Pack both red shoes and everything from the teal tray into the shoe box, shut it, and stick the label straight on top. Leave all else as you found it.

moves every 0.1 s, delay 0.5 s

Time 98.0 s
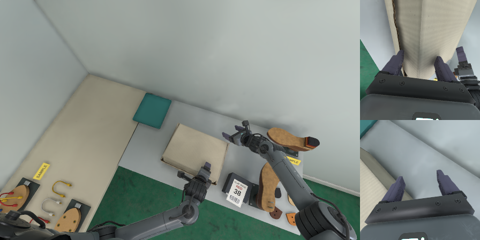C566 R575720330469574559589500546080e594624227 L532713273528586542547449572076e441650212 E520566

L501500498
hold
hold
hold
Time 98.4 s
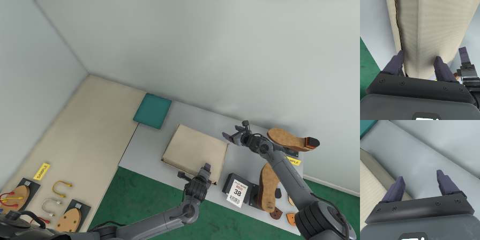C566 R575721330469574560589500546080e594624227 L532714272528587541548450572074e442650212 E520566

hold
hold
L500499498
L500497497
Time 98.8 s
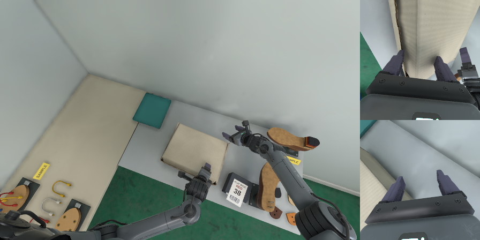C566 R575720330469574559589500546080e595624227 L532713272527587541548451573076e442650213 E520566

L498498496500501499500
L497498497501502499500
L496499497501502499500
L496500496500502499500
L496500496500502500500
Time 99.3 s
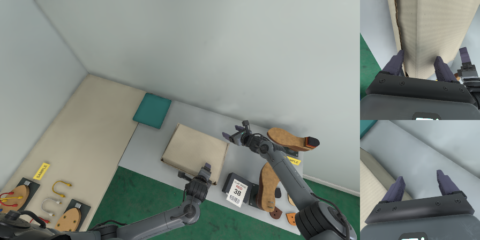C566 R575720330469574559589500546080e594624227 L532713272527587541548451573076e441650212 E520566

L497500496500502500500
L497500496500502500500
L496501496500502500500
L496501496501502499500
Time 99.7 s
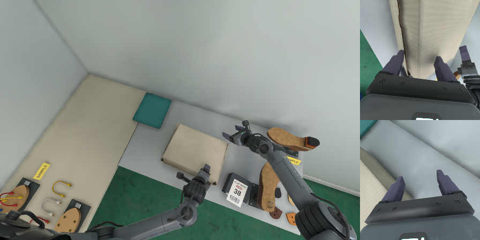C566 R575720330469574559589500546080e594624227 L531713270529586541549450571076e438650211 E520566

L496501496501502499500
L497503497
L499505499
L500507499
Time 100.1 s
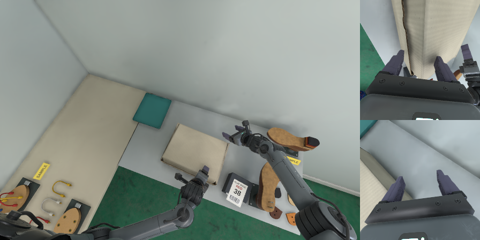C566 R575720330469574559589500546080e594624227 L529713268531586540552450569076e435650211 E520566

L500506499
L500506500
L500506500
L500506499
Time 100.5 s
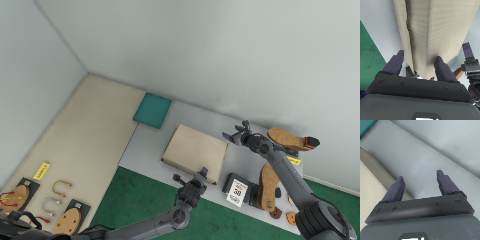C566 R575720330469574559589500546080e594624227 L528713267533586540552448568076e433650210 E520566

L500506499
L500507499
L500506500
L500506500
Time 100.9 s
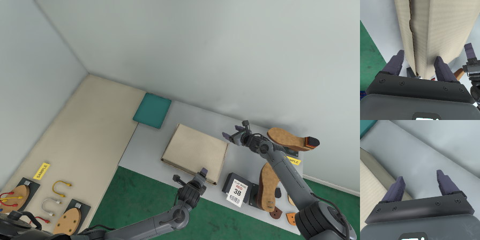C566 R575720330469574559589500546080e594624227 L528716266533586540552448568076e433650210 E520566

L500506500
L500506500
L500506500
L500506500
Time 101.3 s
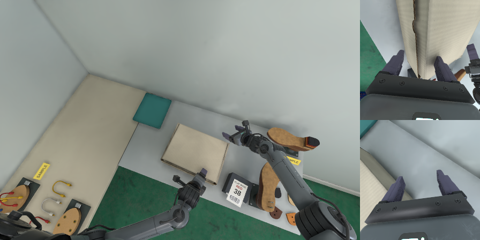C566 R575720330469574559589500546080e594624227 L528718266532586540552448568076e433650209 E520566

L500506500
L500506500
L500506500
L500506500
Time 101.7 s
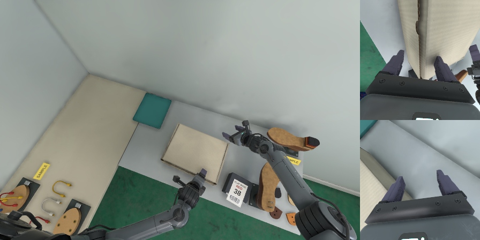C566 R575720330469574559589500546080e594624227 L528721266533586540552448568076e433650210 E520566

L500506500
hold
hold
hold
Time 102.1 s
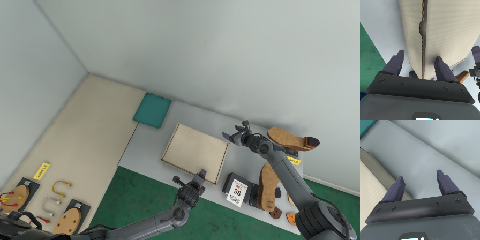C566 R575720330469574559589500546080e594624227 L527723266532586540553448568076e434650210 E520566

R506493499500504500500 L500489501e500498497
R512484498500508501489 L497478502500501500500
R512471495502512507500 L485473507502503498500
R506460492505515513482 L469474515505505496500
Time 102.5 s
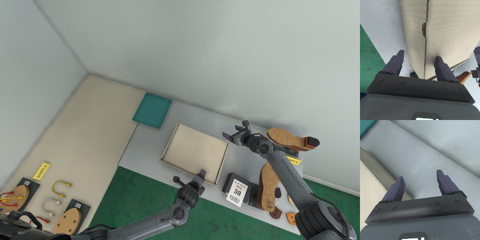C566 R575720330469574559589500546080e594624227 L528725266532586540552448568076e434650210 E520566

R496460486507517517500 L458481519507507495500
R488464482508518520492 L455490521507507494500
R485470475509519521500 L453496522507507494500
R485474469509519521494 L454499523506507494500
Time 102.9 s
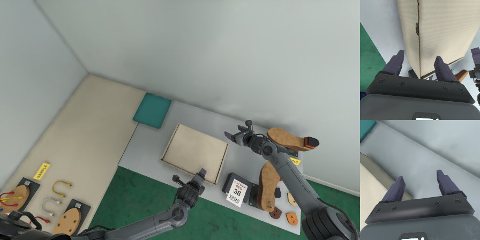C566 R579713329473572564593503536079e601623220 L525718268534585541553447566076e429650209 E520566

R485481460509518521500 L455502524505506495500e455483513
R486486454510518520495 L458505524504504496500e464484513
R488492449510518518500 L469506518502502497500e476488511
R489497447509517516496 L480505512
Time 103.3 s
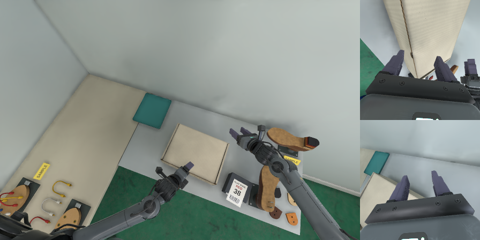C566 R575697320474556579595528511056e608626198 L505712277545577545555436554076e404645212 E520566

R491503446508516515500 L492503506
R492507447508516514495 L498501502
R493511447508517514500 L500500500
R494514447508517514496
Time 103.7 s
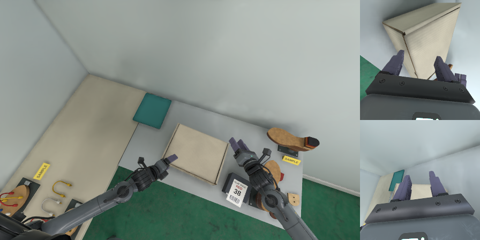C566 R569690301484538591583554492045e605629175 L488713287553571546554430547076e388638218 E520566

R495519447507516514500
R496522449507516515500
R497526451507516516500
R498529453507517516500
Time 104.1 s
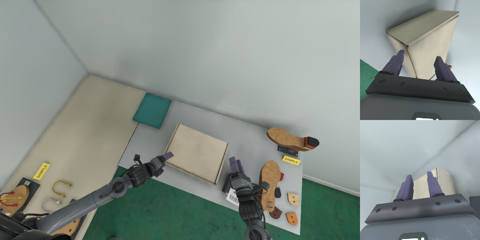C566 R566692280498527596568571482036e599631160 L486714289553571546554430547076e387638219 E520566

R500532456507517517500
R501536458508517518497
R503540461508518519500
R504540466508517519500
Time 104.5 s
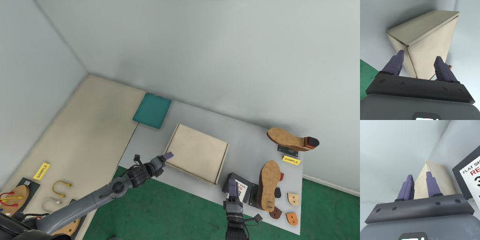C566 R563702255519517597541588476032e578635144 L486714288553571546554430547076e387638219 E520566

R506531481506513514500
R507519495504508508500
R506509501502504504500
hold
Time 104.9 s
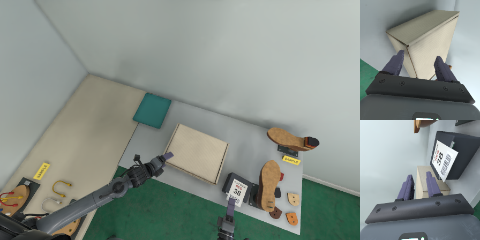C566 R564718235540513591510598481032e553641142 L486714288553571546554430547076e387638219 E520566

R501501500499500500500
hold
hold
hold
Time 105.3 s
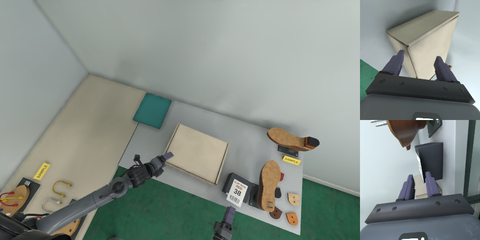C566 R566727230550513586493599489029e540644150 L486714289553571546554430547076e387638218 E520566

hold
R503500504
R506501510
R509502516500499500500
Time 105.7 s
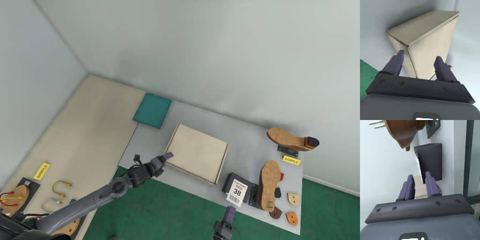C566 R566728230550514585493599488029e541644150 L486714288553571546554430547076e387638218 E520566

R510503518500499500471
R509503516
R506502511
R502501505
R501500501
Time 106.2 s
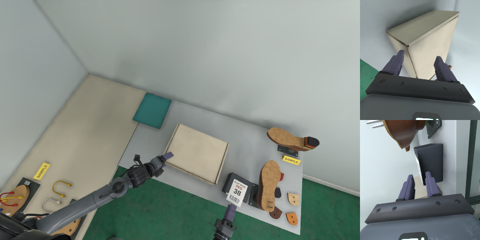C566 R568728234550514586493599488029e543645152 L486714288553571546554430547076e387638219 E520566

R500502500
hold
hold
R500492501
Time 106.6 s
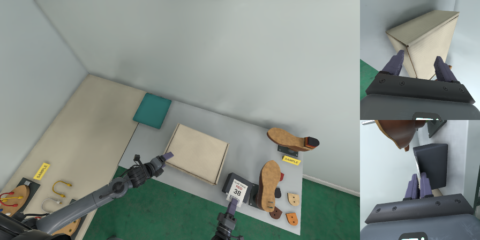C566 R571728239549513586494599489000e544646155 L486714288553571546554430547076e387638219 E520566

R499481502
R495468504
R491460507
R486460512500499500500
R482463518500498500500
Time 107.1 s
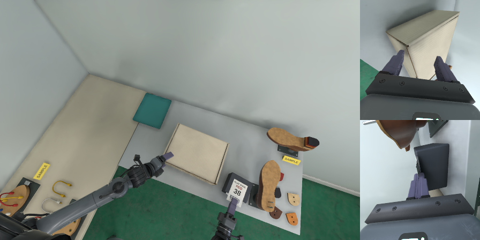C566 R571727239549513586493599488000e545646153 L486714288553571546554430547076e387638219 E520566

R476469524501497500500
R472476527501497500500
R470483530500497500500
R469488532
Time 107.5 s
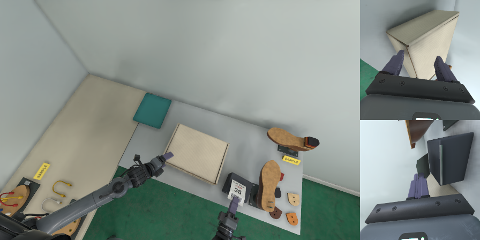C566 R568711243549514586493599487000e552640142 L486714288553571546554430547076e387638219 E520566

R468492532501498500500
R467495532501497500500
R467498532
R468500532500498500500
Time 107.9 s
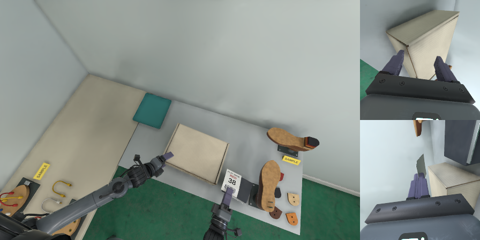C566 R558701253546514588493599487000e553640142 L486714288553571546554430547076e387638219 E520566

R467502532
R468503532
R467504532499499500500
R469505531
